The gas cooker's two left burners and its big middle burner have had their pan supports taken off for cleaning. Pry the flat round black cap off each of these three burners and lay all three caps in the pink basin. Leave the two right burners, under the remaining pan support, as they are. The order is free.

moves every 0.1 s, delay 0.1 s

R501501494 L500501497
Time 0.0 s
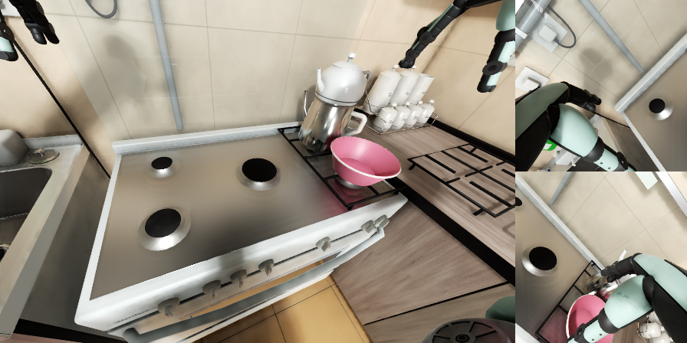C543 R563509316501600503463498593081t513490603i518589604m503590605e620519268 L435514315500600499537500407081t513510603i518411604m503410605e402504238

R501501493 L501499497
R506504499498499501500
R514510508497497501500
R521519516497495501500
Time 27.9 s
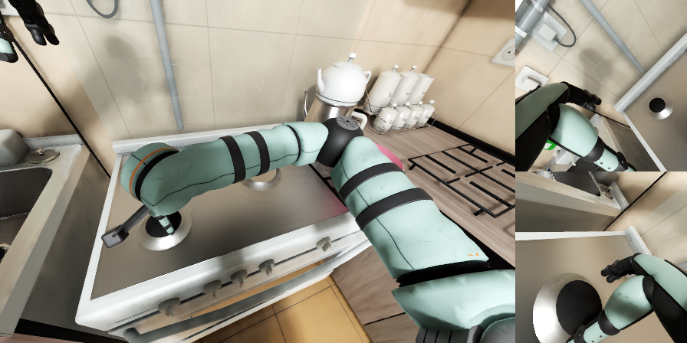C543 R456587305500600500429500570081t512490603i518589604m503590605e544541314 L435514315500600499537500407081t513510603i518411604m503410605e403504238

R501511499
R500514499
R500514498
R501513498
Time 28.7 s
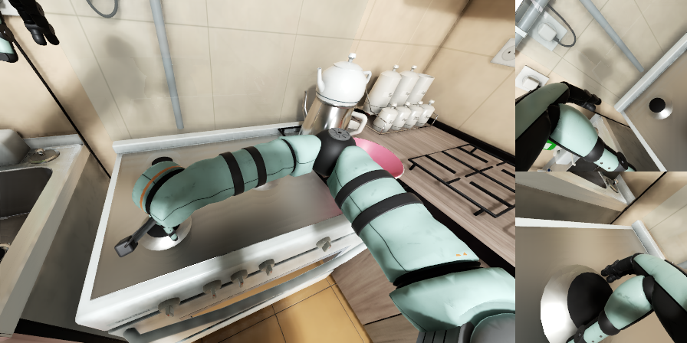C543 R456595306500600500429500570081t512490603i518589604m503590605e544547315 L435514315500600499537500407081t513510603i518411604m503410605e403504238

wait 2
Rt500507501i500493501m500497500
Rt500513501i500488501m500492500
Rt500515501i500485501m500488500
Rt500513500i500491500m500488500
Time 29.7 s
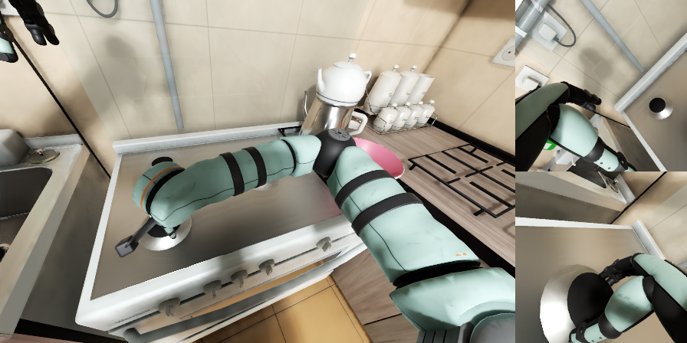C543 R456595306500600500429500570069t512498604i518580605m503580606e544547315 L435514315500600499537500407081t513510603i518411604m503410605e403504238

Rm500498500
R501499498
R501498498
hold
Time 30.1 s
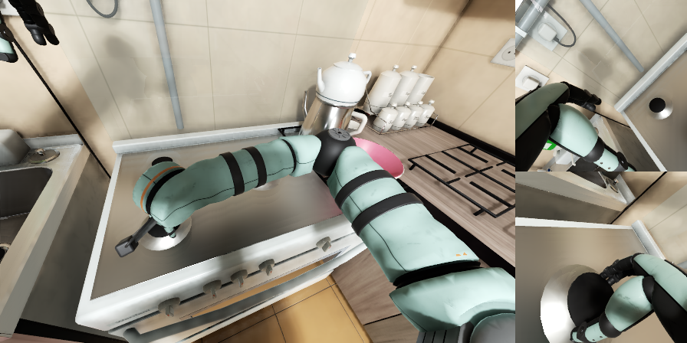C543 R456595306500600500429500570068t512499604i518580605m503580606e544546315 L435514315500600499537500407081t513510603i518411604m503410605e403504238

R501498497
R501497497
R501497498
R502494498
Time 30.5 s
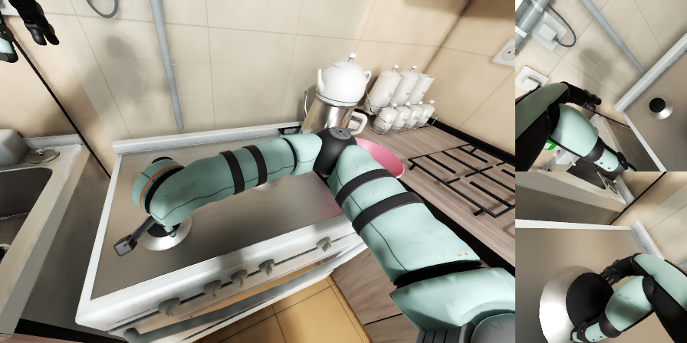C543 R456594306500600500429500570068t512499604i518580605m503580606e544546315 L435514315500600499537500407081t513510603i518411604m503410605e403504238

R503490499
R506484500
R511480501500501500500
R520479505500503500500
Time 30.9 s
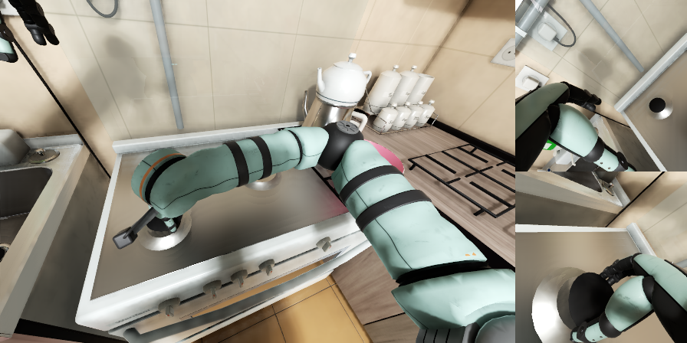C543 R459588307500600500429500570068t512499604i518580605m503580606e547541315 L435514315500600499537500407081t513510603i518411604m503410605e403504238

R529480509500503500500
R538484513500504500500
R544488515500506500500
R548490516500506499500
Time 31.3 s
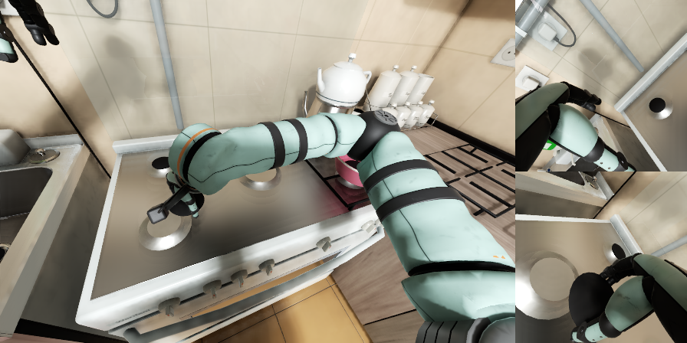C543 R472581312499600500433500574068t512499604i518580605m503580606e558537315 L435514315500600499537500407081t513510603i518411604m503410605e403504238

R549490517500506499500
R549490517500506499500
R548491517500506499500
R548490517500507500500
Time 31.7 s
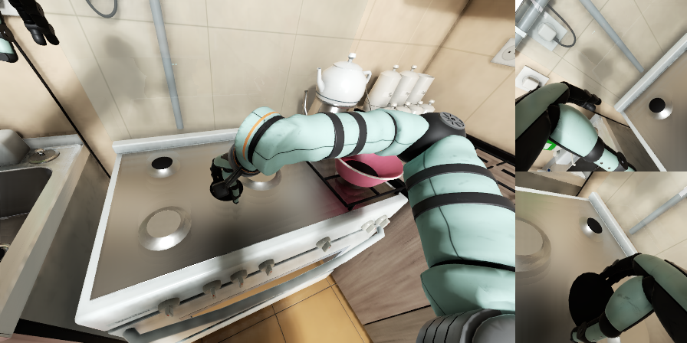C543 R495576321500600500441500580068t512499604i518580605m503580606e586533309 L435514315500600499537500407081t513510603i518411604m503410605e402504238

R549490517500507500500
R549490517500506499500
R548490518500506499500
R548490518500506499500
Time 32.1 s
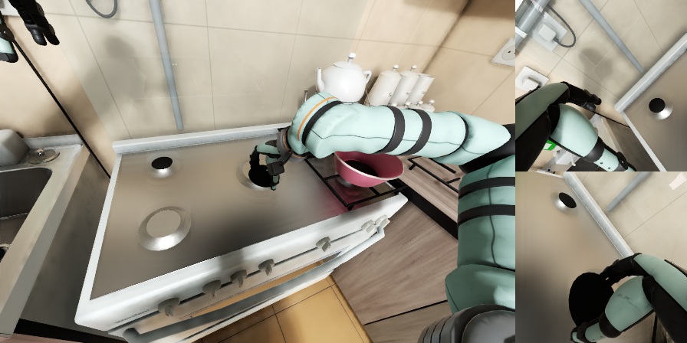C543 R517572329499600500449500586068t512499604i518580605m503580606e605531296 L435514315500600499537500407081t513510603i518411604m503410605e402504238

R547490517500506499500
R547490517500506500500
R548490517500506500500
R548491517501507500500
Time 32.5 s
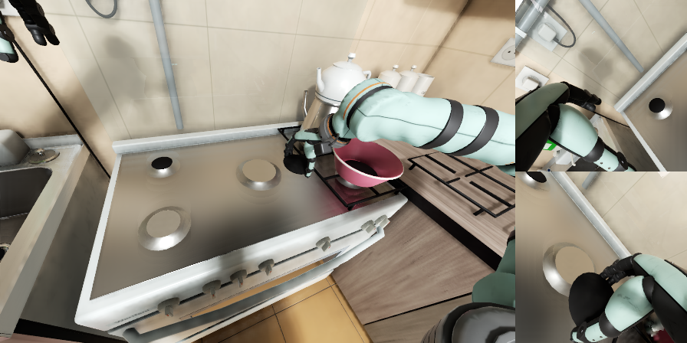C543 R538568338499600499457500590068t512499604i518580605m503580606e618527280 L435514315500600499537500407081t513510603i518411604m503410605e402504238

R548493517501507499500
R549494517500506499500
R549496517500506500500
R549498517500506500500
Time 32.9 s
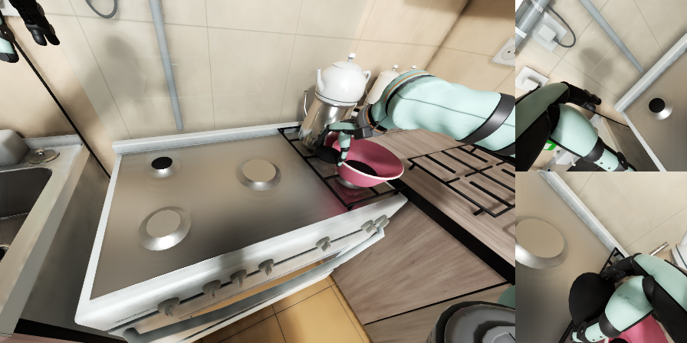C543 R560565346499600500466500594068t512499604i518580605m503580606e623524267 L435514315500600499537500407081t513510603i518411604m503410605e402504238

R548499517500506499500
R545499516501506499500
R541500514501505499500
R535500511501504499500
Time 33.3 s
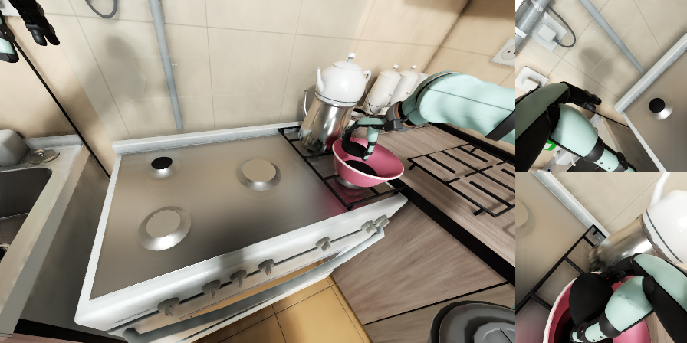C543 R580565354500600500474500597068t512499604i518580605m503580606e625522262 L435514315500600499537500407081t513510603i518411604m503410605e402504238

R529501509500504499500
R522500506
R515500504501502500500
R508500501
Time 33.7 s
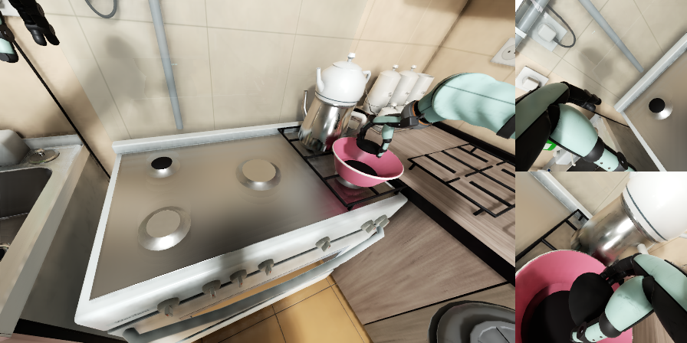C543 R589565357500600499478501597068t512499604i518580605m503580606e625522262 L435514315500600499537500407081t513510603i518411604m503410605e402504238

R503499498
hold
R500499498
R500501498
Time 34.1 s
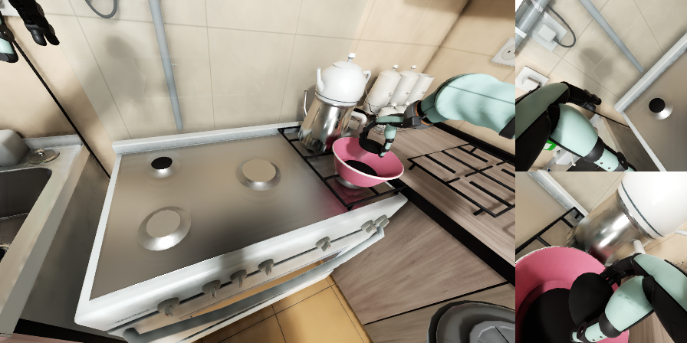C543 R591565358500600500479500598068t512499604i518580605m503580606e625522261 L435514315500600499537500407081t513510603i518411604m503410605e402504238

R500510498
R500520498
R500529498
R500533498
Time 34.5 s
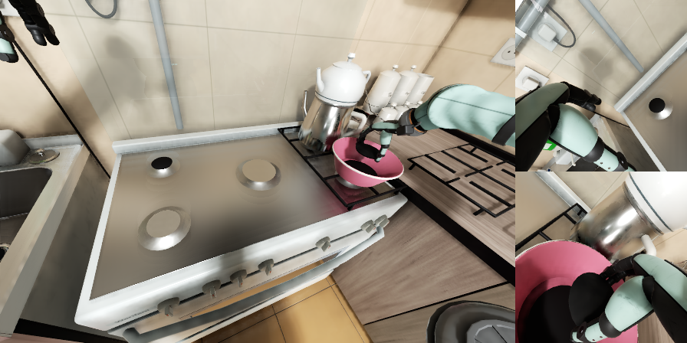C543 R591574358500600500479500598068t512499604i518580605m503580606e625522262 L435514315500600499537500407081t513510603i518411604m503410605e402504238

R500529498
R500523498
R500517498
R500512497
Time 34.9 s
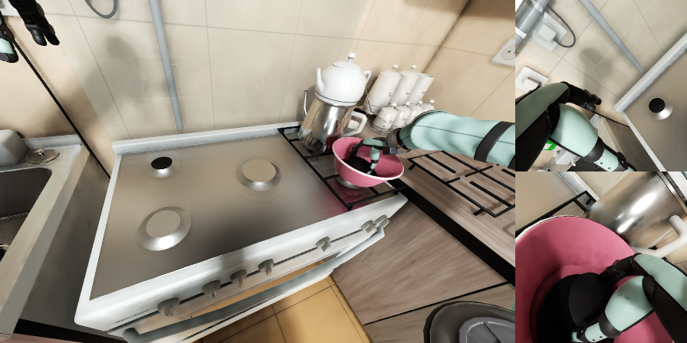C543 R591584358500600500479500598068t512499604i518580605m503580606e624523263 L435514315500600499537500407081t513510603i518411604m503410605e402504238

R500506497
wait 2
R501501498t501508501i500493501
Rt500503500i500498500m500499500
R500502498t500499500i500501500m500501500
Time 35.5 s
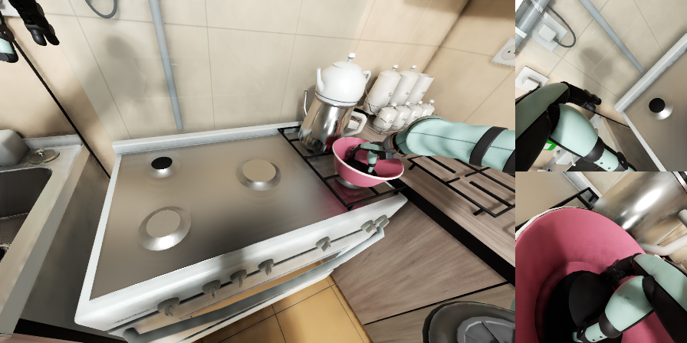C543 R591586358500600500479500598068t512499604i518580605m503580606e624523264 L435514315500600499537500407081t513510603i518411604m503410605e402504238

R500501498t500499500i500501500m500502500
R501495498t500498500i500502500m500503500
R501487498500499500500t500498500i500502500m500503500
R500475498500498500500t500495500i500506500m500505500
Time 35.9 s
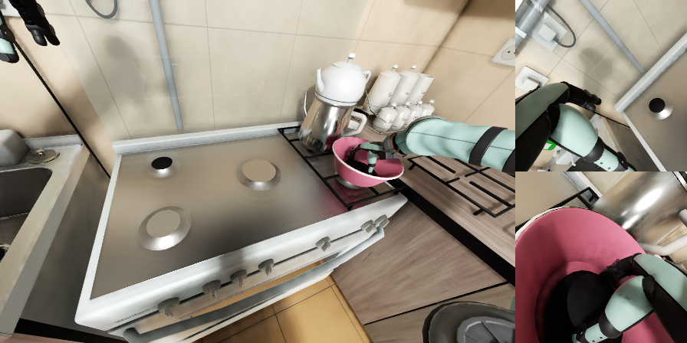C543 R591585358500600500478500598073t512497604i518582605m503582606e624523264 L435514315500600499537499407081t513510603i518411604m503410605e402504238

R499466498500498500500t501494500
R492459498501497500500
R483459497501496500500m500502500
R469472497500496500500
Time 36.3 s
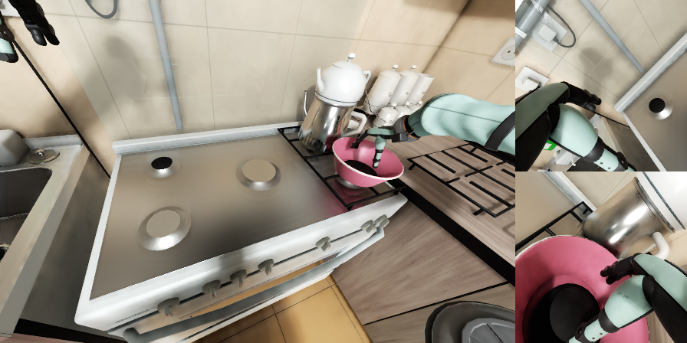C543 R588569358500600500474500597081t513491604i518588605m503587606e624522263 L435514315500600499537500407081t513510603i518411604m503410605e402504238

R455487497500496501500
R450496498500496501500
R449499497501496500500
R448501496501496501500e480517546
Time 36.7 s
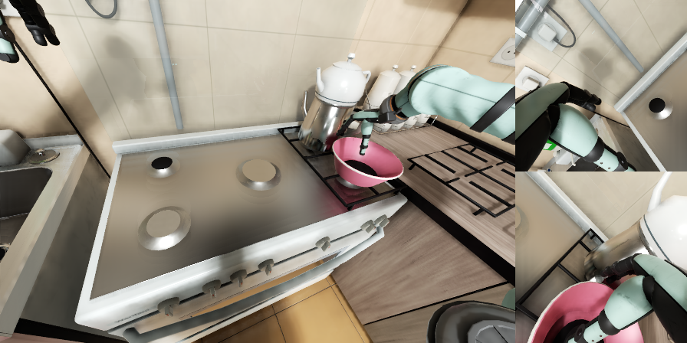C543 R569564358500600500469500595081t513491604i518588605m503588606e621526273 L435514315500600499537499407081t513510603i518411604m503410605e402504238

R448503496500495501500e475516548
R448504497501495500500e471514548
R449506497501496501500
R450507496500496501500
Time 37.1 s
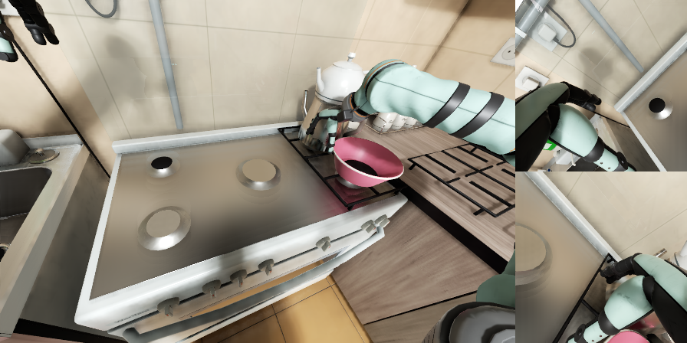C543 R545565357499600501463499593081t513491604i518588605m503588606e614530287 L435514315500600499537500407081t513510603i518411604m503410605e402504238

R449509496500496501500
R449510497501496501500
R449510497501496501500
R449510496500496501500
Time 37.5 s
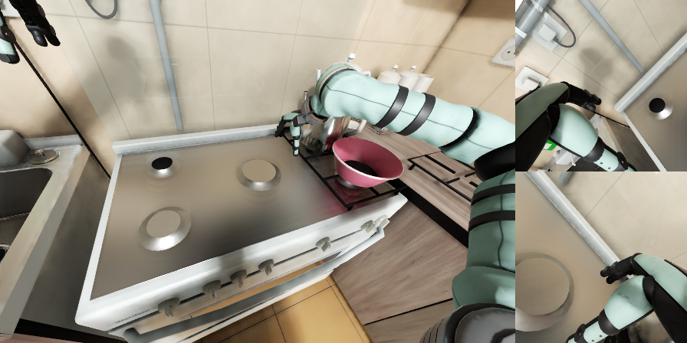C543 R523570357499600501457499590081t513491604i518588605m503588606e601534301 L435514315500600499537500407081t513510603i518411604m503410605e402504238

R450510496500496501500
R450510496501496501500
R450510496501496501500
R450510496501496501500
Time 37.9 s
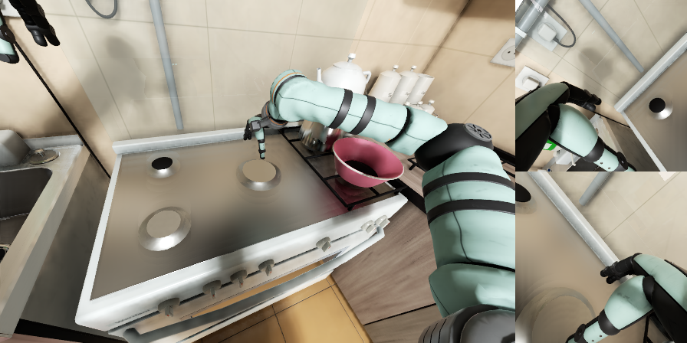C543 R500574356498600501452498588081t513491604i518588605m503588606e583538311 L435514315500600499537500407081t513510603i518411604m503410605e402504238

R450510496501496501500
R450511497501496501500e444513512
R450511497500496501500
R450510496500496501500
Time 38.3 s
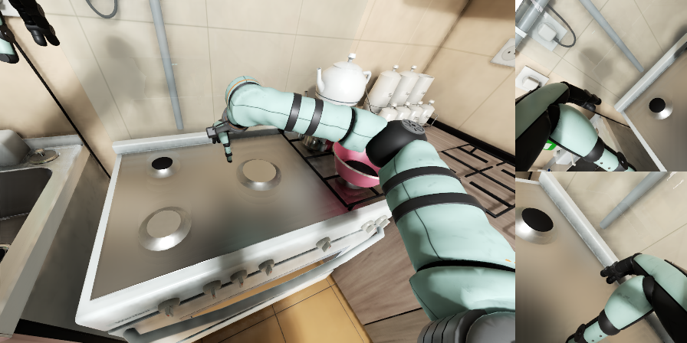C543 R480578356498600501447498585081t513491604i518588605m503588606e569539315 L435514315500600499537500407081t513510603i518411604m503410605e402504238

R451510496501496501500
R451510496501496501500
R452510496501496501500
R457509496501497501500
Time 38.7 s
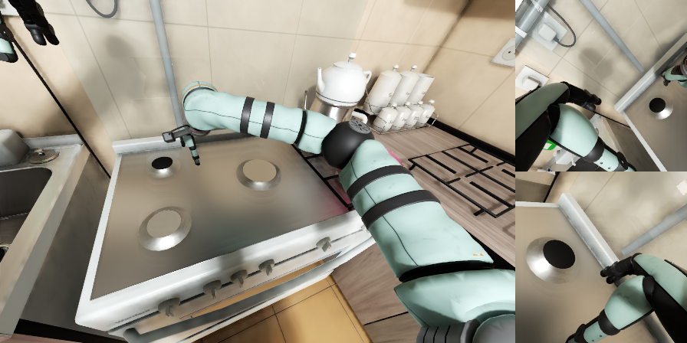C543 R455583355497600501441498581081t513491604i518588605m503588606e542544314 L435514315500600499537500407081t513510603i518411604m503410605e403504238

R462508496501497501500
R472506496501497501500
R483504497
R494502497
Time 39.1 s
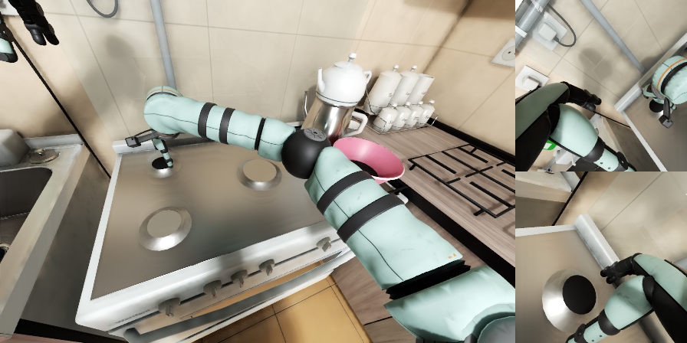C543 R439586355497600501438497578081t513491604i518588605m503588606e527546309 L435514315500600499537500407081t513510603i518411604m503410605e403504238

R501500497
hold
hold
R502505499
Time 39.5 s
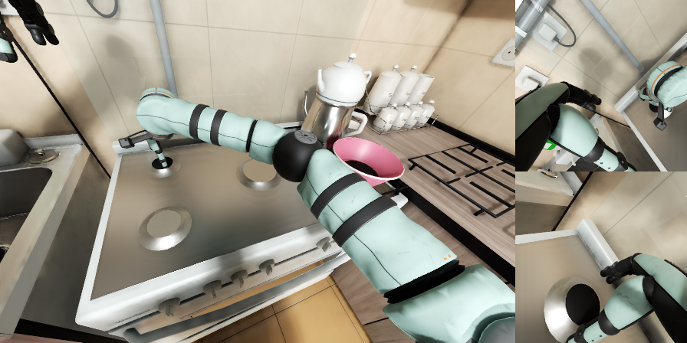C543 R437587355497600501438497578081t513491604i518588605m503588606e526546309 L435514315500600499537500407081t513510603i518411604m503410605e403504238

R501511501
R501513500
R502513498
R503512496
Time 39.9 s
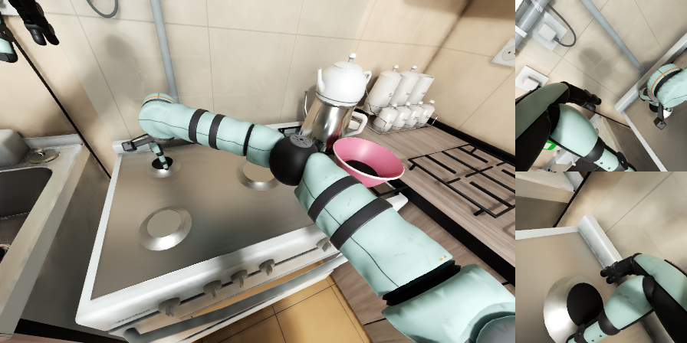C543 R436592357497600501438497578081t513491604i518588605m503588606e524549308 L435514315500600499537500407081t513510603i518411604m503410605e403504238

R504510494
R503505493
hold
hold
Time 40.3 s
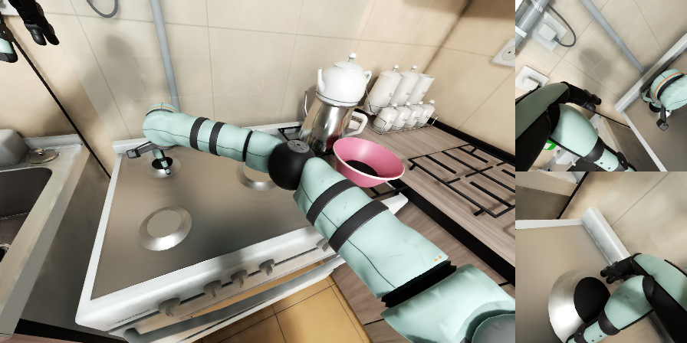C543 R436595357497600502438497579081t513491604i518588605m503588606e524551308 L435514315500600499537500407081t513510603i518411604m503410605e403504238

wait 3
R503499493
hold
hold
Rt500506501i500497501m500498500
Rt500512501i500492501m500493500
Rt500514501i500488501m500489500
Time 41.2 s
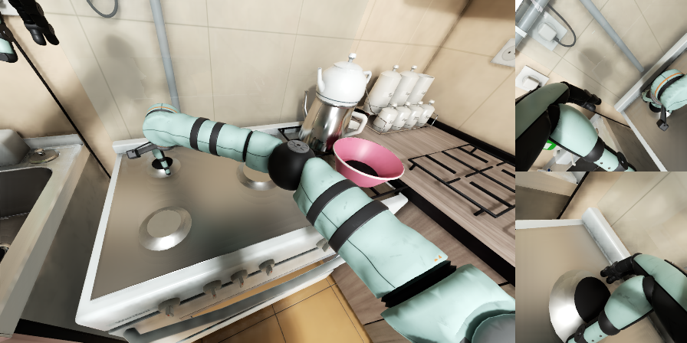C543 R436595357497600502438497579081t513494604i518587605m503587606e524551308 L435514315500600499537500407081t513510603i518411604m503410605e403504238

Rt500512500i500490500m500489500
Rt500510499i500491499m500489499
Rt500511500i500491500m500488500
Rt500501500i500499500m500488500
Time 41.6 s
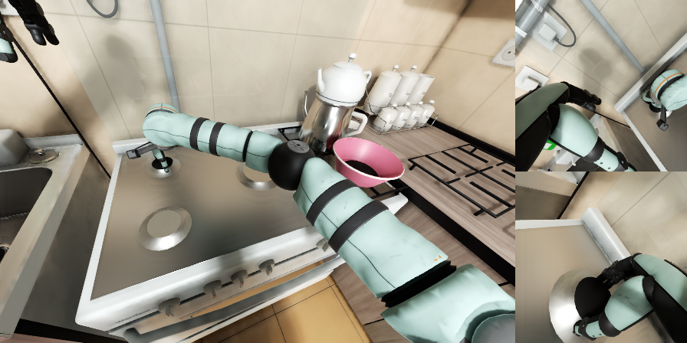C543 R436596357497600502438497579054t513507604i518574605m503574605e524551308 L435514315500600499537500407081t513510603i518411604m503410605e403504238

Rt500505500m500501500
Rt500510499i500497500m501501499
Rt500512499i500495500m501500499
Rm500498500
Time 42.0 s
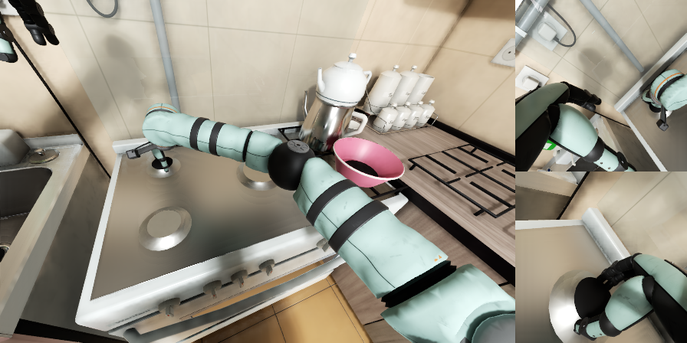C543 R436595357497600502439497579053t513508604i518574606m503574605e525551308 L435514315500600499537500407081t513510603i518411604m503410605e403504238

R502498493m500497500
hold
R502497494t501509500
hold
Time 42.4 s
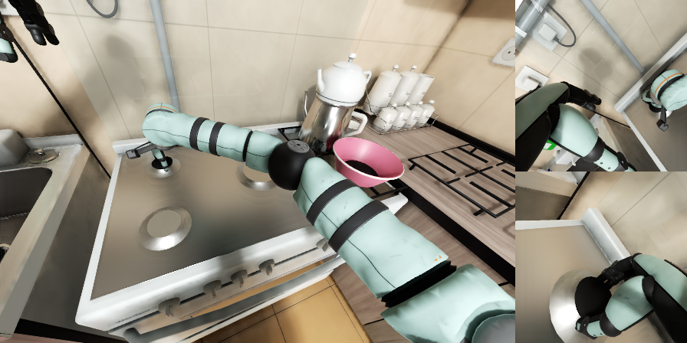C543 R436595357497600501438497579052t512509604i518574606m503574605e524551308 L435514315500600499537499407081t513510603i518411604m503410605e403504238

R503496493
R503495493
R504493494
R505490495
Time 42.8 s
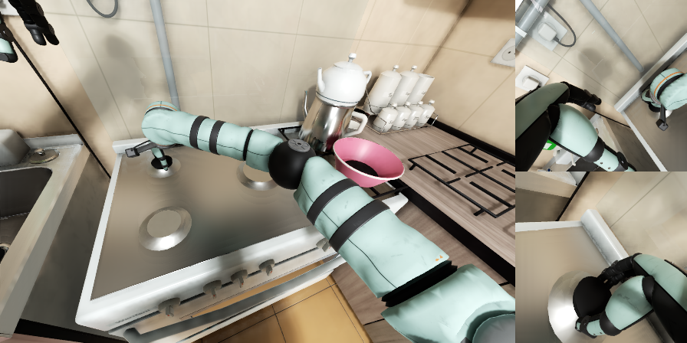C543 R436594357497600502438497579051t513510605i518574606m503574605e525550308 L435514315500600499537500407081t513510603i518411604m503410605e403504238

R508484495
R513479494
R522478494500501500500e507493503
R531480495500502500500e517493507
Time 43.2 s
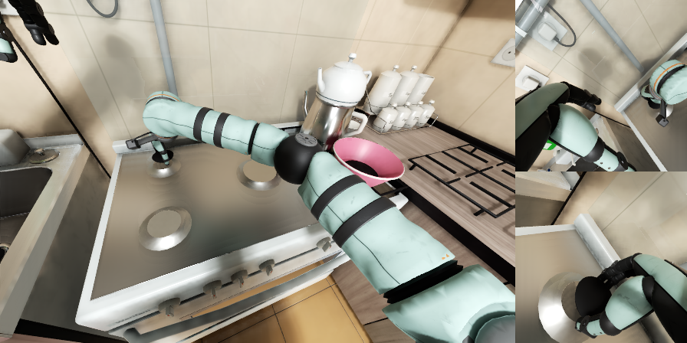C543 R440587357496600502439496579051t513510605i518574606m503574605e531546311 L435514315500600499537500407081t513510603i518411604m503410605e403504238

R541484497500503500500e526498509
R548489499499504500500e534501508
R552490500499505500500
R553491499499505500500
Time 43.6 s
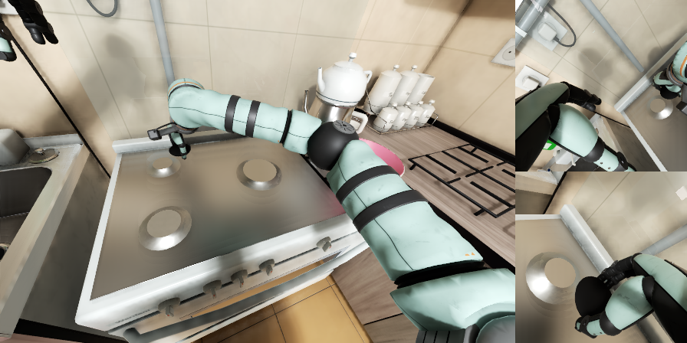C543 R458580356496600502443496582052t513510605i518574606m503574605e551542315 L435514315500600499537500407081t513510603i518411604m503410605e403504238

R552491499499505500500
R552492499500505499500
R553492499500505499500
R552491499499505499500
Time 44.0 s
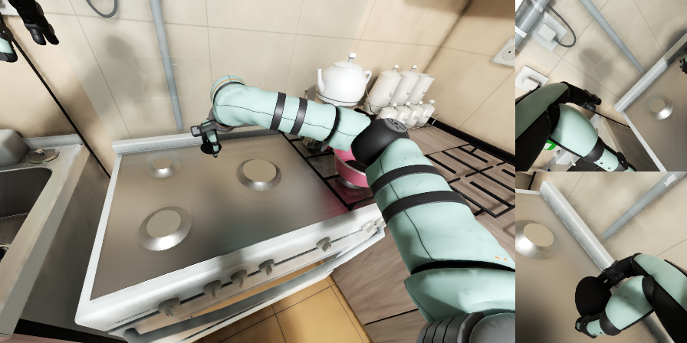C543 R478577357496600503448496586052t513510605i518574606m503574605e567540315 L435514315500600499537500407081t513510603i518411604m503410605e402504238

R552491499499505499500
R552491499499505500500
R552491499499505500500
R552491500500505499500
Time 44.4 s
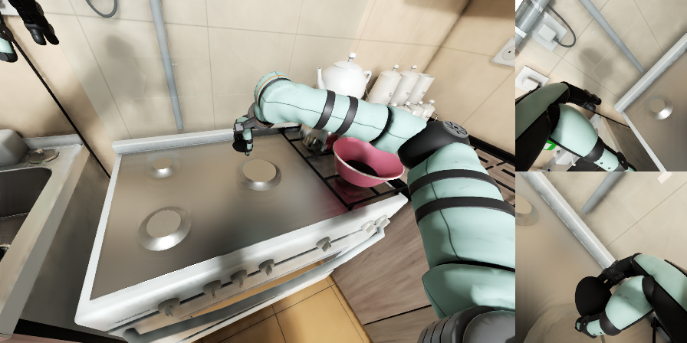C543 R504573357496600503456496590052t513510605i518574606m503574605e591536307 L435514315500600499537500407081t513510603i518411604m503410605e402504238

R552491500500505499500
R552491499499505500500
R553491499499505500500
R552491499500505500500
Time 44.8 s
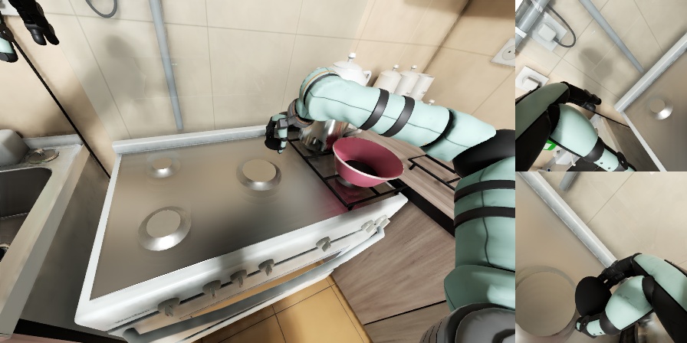C543 R526569357496600503462496593052t513510605i518574606m503574605e607532295 L435514315500600499537499407081t513510603i518411604m503410605e402504238

R552493499500505500500
R552494500500505499500
R552495500500505499500
R551496499500505500500
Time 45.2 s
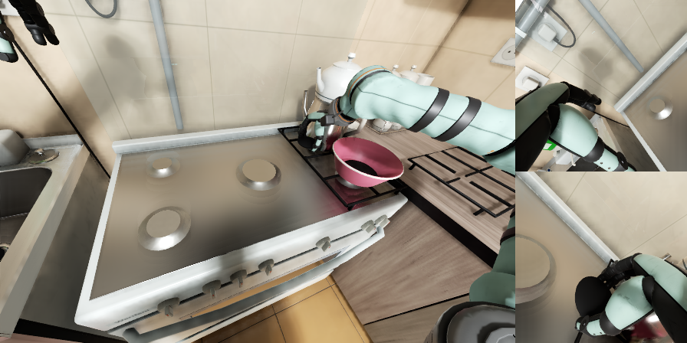C543 R549566358497600503469496595052t513510605i518574606m503574605e618528280 L435514315500600499537500407081t513510603i518411604m503410605e402504238

R551498499500505500500
R551499499500505500500
R548500498500504500500
R544500498500504499500
